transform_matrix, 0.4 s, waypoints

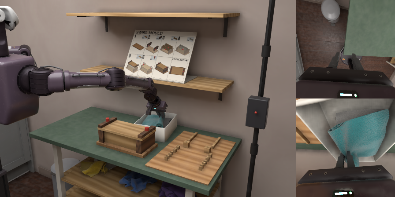R 738 -445 971, 57 -6 -82, -4 99 -10, 8. L 445 301 1069, 1 -14 -99, 0 -99 14, 39. Base. Camera -702 -1145 1588, 84 46 -30, 48 -88 0
right matrix: -0.819 -0.039 0.572 0.738 -0.090 0.994 -0.061 -0.445 -0.566 -0.101 -0.818 0.971; gripper: 0.008
left matrix: 1.000 0.004 0.006 0.445 0.005 -0.990 -0.138 0.301 0.006 0.138 -0.990 1.069; gripper: 0.039
base: 0.000 0.000 0.000

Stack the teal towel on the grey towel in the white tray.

right matrix: -0.826 -0.006 0.564 0.742 -0.069 0.994 -0.090 -0.453 -0.560 -0.113 -0.821 0.965; gripper: 0.005
left matrix: 1.000 0.005 -0.001 0.445 0.005 -0.991 -0.133 0.301 -0.002 0.133 -0.991 1.069
base: 0.000 0.001 0.000
